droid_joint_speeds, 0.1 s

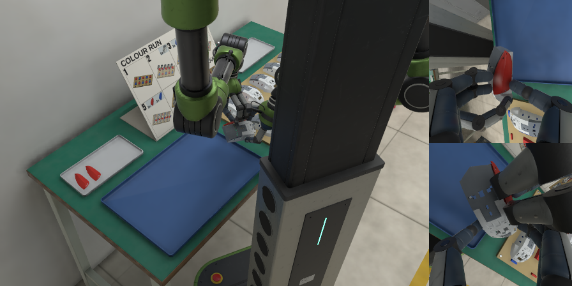R joints -38 -31 111 29 -73 36, 266 -18 114, 49 34 -80, 86 -32 40, 54, tips 0 -36 145, 12 36 147, -12 35 146. L joints -38 -2 94 -7 -97 -135, 281 15 138, -64 4 -77, 76 19 -62, 24, tips 0 22 129, 12 -20 130, -12 -19 130. Torso joints 821. Base. Camera -625 463 1050, 66 -27 -70, -38 -92 0

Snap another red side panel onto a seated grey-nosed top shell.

[0.00, 0.00, 0.00, 0.00, 0.00, 0.00, 0.69, 0.000, 0.000, 0.000, 0.000, 0.000, 0.000, 0.000, 0.000, 0.000, 0.00, 0.00, 0.00, 0.00, 0.00, 0.00, 0.76, 0.000, 0.000, 0.000, 0.000, 0.000, 0.000, 0.000, 0.000, 0.000, 0.000, 0.000, 0.000, 0.00]
